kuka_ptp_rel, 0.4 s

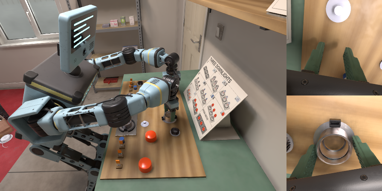R joints 136 9 -104 59 106 -86 27, 637 -67 38, 0 -1 -100, -36 93 -1, 64. L joints 135 17 -99 52 -79 92 -56, 675 172 60, -1 1 -100, -100 0 1, 36. Torso joints 287. Base. Camera 552 -724 643, -6 82 -57, 100 2 -8

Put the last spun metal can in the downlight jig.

R: PTP_REL {A1 0.47, A2 0.36, A3 0.32, A4 0.83, A5 0.07, A6 -0.38, A7 0.02}
R: GRIP(46.6)
L: PTP_REL {A1 0.02, A2 0.05, A3 0.00, A4 0.11, A5 0.00, A6 0.00, A7 0.06}
